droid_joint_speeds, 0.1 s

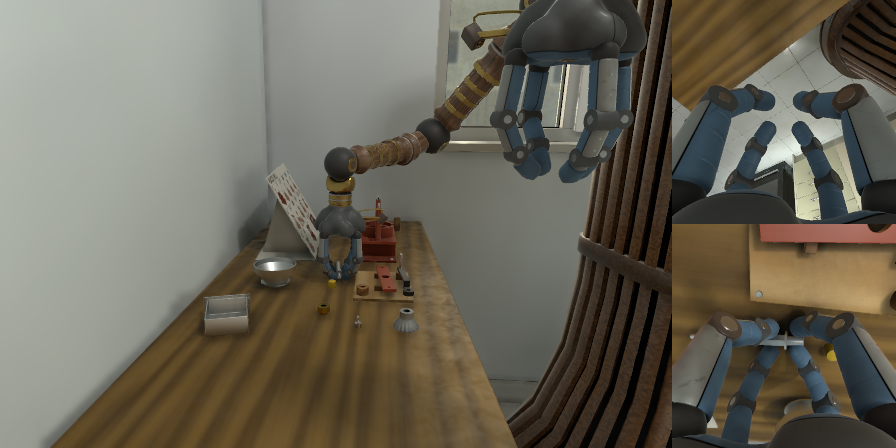R joints 57 43 -101 96 42 -87 3, 595 -201 18, 1 0 -100, 75 66 0, 24, tips 0 -22 179, 23 0 179, 0 22 179, -23 0 179. L joints -87 -62 97 140 77 -115 132, 413 418 367, 0 0 -100, 0 -100 0, 36, tips 0 28 179, 27 0 179, 0 -27 179, -27 0 179. Torso joints 524. Base. Camera 703 892 420, -9 -97 -24, -100 9 0

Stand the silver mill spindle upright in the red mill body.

[0.00, 0.00, 0.00, 0.00, 0.00, 0.00, 0.00, 0.90, 0.000, -0.043, 0.005, -0.011, 0.000, 0.001, 0.000, 0.000, 0.000, -0.035, 0.002, 0.006, 0.00, 0.00, 0.00, 0.00, 0.00, 0.00, 0.00, 0.82, 0.000, 0.000, 0.000, 0.000, 0.000, 0.000, 0.000, 0.000, 0.000, 0.000, 0.000, 0.000, 0.000, 0.000, 0.000, 0.00]
